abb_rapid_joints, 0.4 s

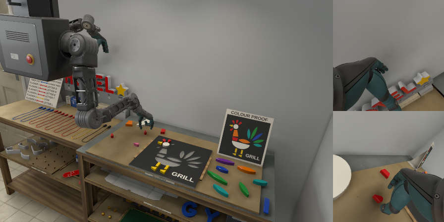R joints -16 10 3 108 -23 -75 64, 401 -391 66, 0 0 -100, 50 -87 0, 32, tips 15 14 124, 15 79 126, 7 43 74, -10 40 66. L joints 82 31 -67 110 53 -98 68, 541 61 481, 0 0 -100, -100 0 0, 96, tips 15 12 123, 21 -106 124, 4 -106 125, -13 -107 122. Torso joints 596. Base. Camera -759 -1003 737, 85 35 -38, 41 -91 7
T_ROB_R: MoveAbsJ [-15.6,9.8,2.9,108.3,-22.7,-75.4,63.8], vmax, fine, tool0;
T_ROB_R: g_MoveTo 31.8;
T_ROB_R: Set_thumb [15.1,14.3,124.4];
T_ROB_R: Set_index [15.3,79.1,125.6];
T_ROB_R: Set_middle [6.7,43.2,73.7];
T_ROB_R: Set_ring [-9.8,40.5,65.9];
T_ROB_L: MoveAbsJ [81.7,31.1,-67.4,109.6,53.0,-98.0,67.9], vmax, fine, tool0;
T_ROB_L: g_MoveTo 96.0;
T_ROB_L: Set_thumb [15.1,12.0,123.1];
T_ROB_L: Set_index [21.1,-105.7,124.2];
T_ROB_L: Set_middle [4.0,-106.2,125.3];
T_ROB_L: Set_ring [-12.5,-106.9,121.6];
Set_torso [595.9];
Set_base [0.0,0.0,0.0];

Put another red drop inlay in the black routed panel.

T_ROB_R: MoveAbsJ [-13.3,12.4,-1.3,104.7,-23.9,-79.4,73.6], vmax, fine, tool0;
T_ROB_R: g_MoveTo 32.2;
T_ROB_R: Set_thumb [14.8,13.9,124.4];
T_ROB_R: Set_index [15.3,79.9,125.6];
T_ROB_R: Set_middle [6.7,43.2,73.8];
T_ROB_R: Set_ring [-9.8,40.9,65.4];
T_ROB_L: MoveAbsJ [81.6,31.2,-67.4,109.6,52.9,-98.0,68.0], vmax, fine, tool0;
Set_base [0.1,0.0,0.0];
